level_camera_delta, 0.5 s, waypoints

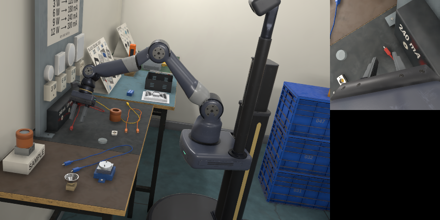R -323 654 1440, -16 86 -49, -96 -2 29, 43. Base. Camera 704, 5 36 93, 99 -13 0

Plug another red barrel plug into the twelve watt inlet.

R495532482500500498500 B500500500
